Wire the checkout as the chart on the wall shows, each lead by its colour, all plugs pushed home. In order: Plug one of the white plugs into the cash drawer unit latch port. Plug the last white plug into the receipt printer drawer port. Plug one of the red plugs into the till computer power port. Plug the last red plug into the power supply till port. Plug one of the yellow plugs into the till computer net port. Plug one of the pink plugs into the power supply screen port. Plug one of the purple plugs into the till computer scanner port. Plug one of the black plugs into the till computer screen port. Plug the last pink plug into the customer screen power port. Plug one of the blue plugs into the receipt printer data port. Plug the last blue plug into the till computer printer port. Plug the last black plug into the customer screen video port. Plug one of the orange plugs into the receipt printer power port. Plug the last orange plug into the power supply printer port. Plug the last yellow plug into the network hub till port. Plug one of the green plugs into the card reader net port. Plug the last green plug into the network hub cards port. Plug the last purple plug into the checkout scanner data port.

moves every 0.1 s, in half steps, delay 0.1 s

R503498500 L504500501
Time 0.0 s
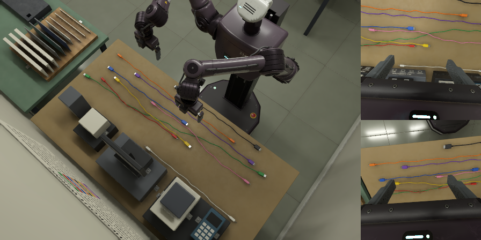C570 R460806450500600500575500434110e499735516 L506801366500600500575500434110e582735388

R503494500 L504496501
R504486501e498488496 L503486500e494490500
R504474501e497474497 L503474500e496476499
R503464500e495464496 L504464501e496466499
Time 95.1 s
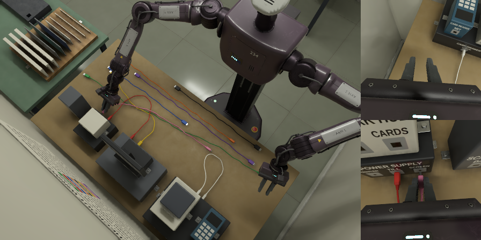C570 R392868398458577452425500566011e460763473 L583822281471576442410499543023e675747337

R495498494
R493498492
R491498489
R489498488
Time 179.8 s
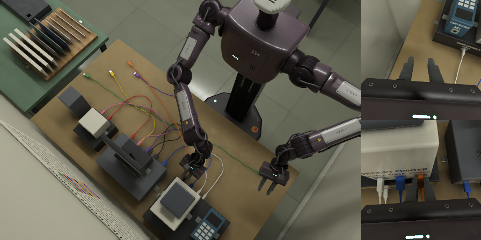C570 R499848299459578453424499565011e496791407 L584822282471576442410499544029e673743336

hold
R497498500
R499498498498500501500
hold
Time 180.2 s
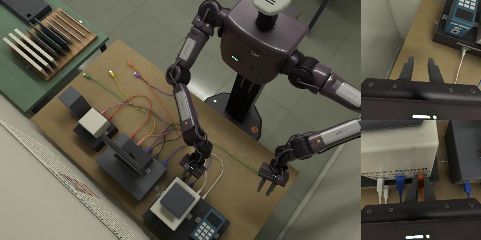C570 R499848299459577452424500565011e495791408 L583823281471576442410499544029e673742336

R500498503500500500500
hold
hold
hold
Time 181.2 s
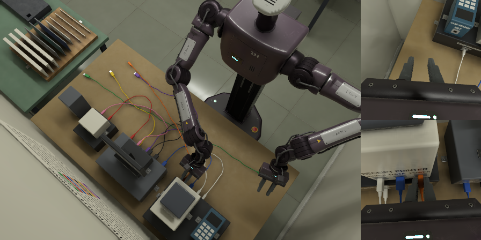C570 R499848299458577452424499565012e495791408 L583823281471576442410499544029e673742336

hold
R506488510497500500500
R520466523
R525448547498504501500
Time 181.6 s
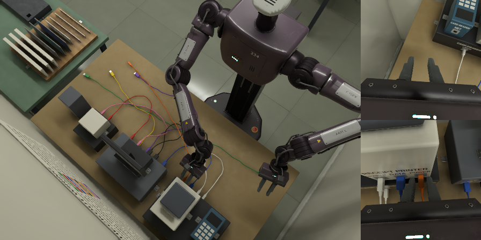C570 R499847299458577452424500565023e495791408 L583823281471576442410499544029e673742336

R521442575500510500500
R501456598500518500500
R469486610500528500500
R449508614500534500500
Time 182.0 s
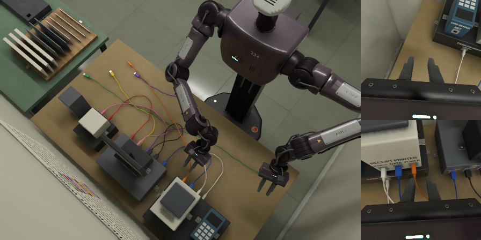C570 R503836314455577454429500570023e494801417 L583823281471576442410499544029e673742336

R443518617501536502500
R443520617501536502500
R443518617501536502500
R443518617501536502500
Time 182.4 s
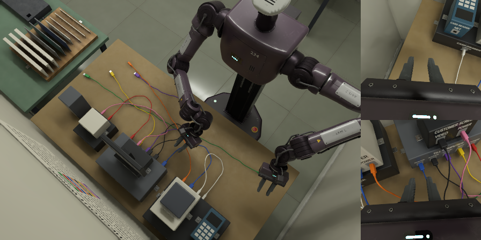C570 R491839338445576467449501586023e495812436 L583823281471576442410499544029e673742336

R444520618501536502500
R444520618500536500500
R446518617500536500500
R446518617501534502500
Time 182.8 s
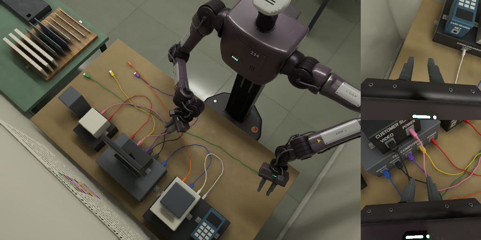C570 R478843363438576482474501596023e496817455 L583823281471576442410499544029e673742336

R446518617501534502500
R447518616501536502500
R449518614500536500500
R449518614500534500500
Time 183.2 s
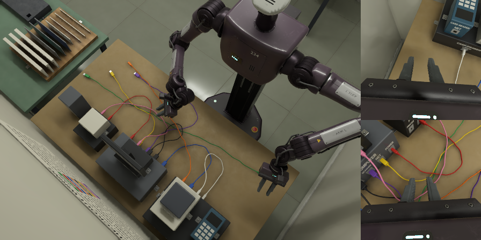C570 R466847388435576500500500600023e498816474 L583823281471576442410499544029e673742336

R448518617501534502500
R450518616501534502500
R450518613500534500500
R450518613500534500500
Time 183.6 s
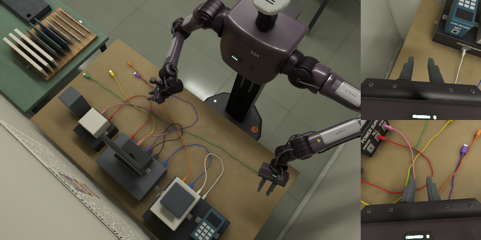C570 R454851414437576517526500597023e501812491 L583823281471576442410499544029e673742336

R451516614501534502500
R451516614501534502500
R452518612500534500500
R453518613500534500500
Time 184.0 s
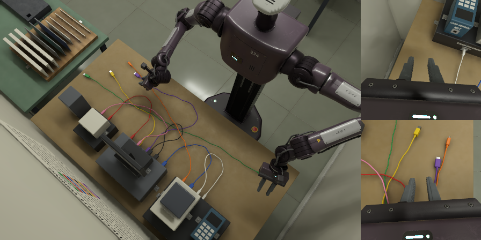C570 R443855439443576532550501586023e507808501 L583823281471576442410499544029e673742336

R454518612500534500500
R459514599500530500500
R470510572501522502500
R483506541501514502500
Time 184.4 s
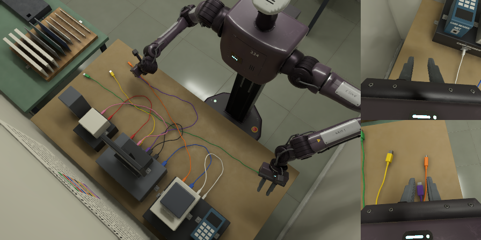C570 R432859462454576545570501571023e513808505 L583823281471576442410499544029e673742336

R493500517
hold
R503498500
hold
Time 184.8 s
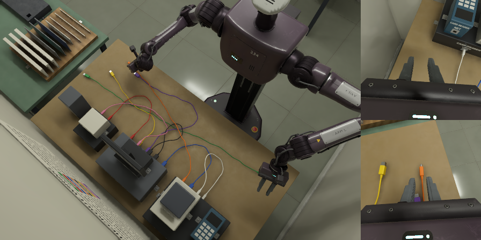C570 R429860468456576548575501566023e513808505 L583823281471576442410499544029e673742336

R495508510
R481528524499498498500
R472542535
R471546539499496498500
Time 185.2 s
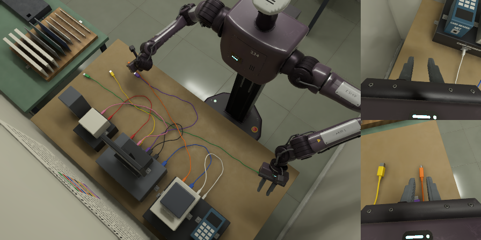C570 R428863470456576548574500567023e511806506 L583823281471576442410499544029e673742336

R478542533
R490530516500498500500
R498520504
R502512499
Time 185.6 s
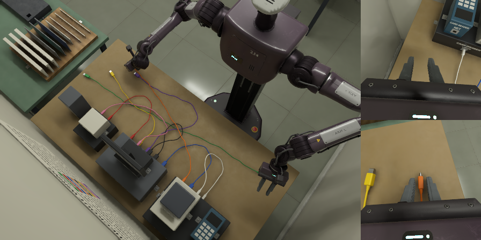C570 R423872476456576547573500568023e506801509 L583823281471576442410499544029e673742336

R503506500
hold
R501500502
hold
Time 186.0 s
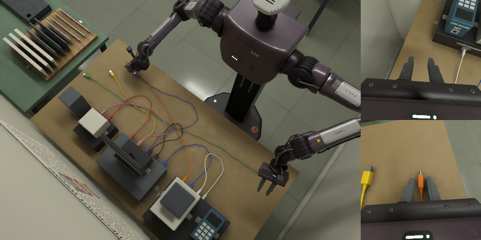C570 R423874476456576547573500568023e505800509 L583823281471576442410499544029e673742336

R501500502500500500477
hold
hold
hold
hold
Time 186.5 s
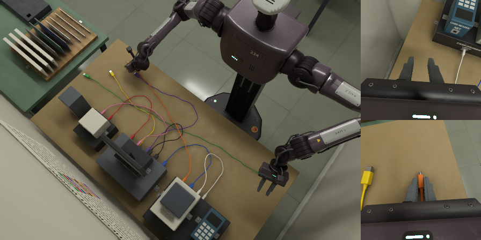C570 R423874476456576547573500568011e505800509 L583823281471576442410499544029e673742336

hold
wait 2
R490472485500494500500
R477444464500486500500
R468422445500476500500
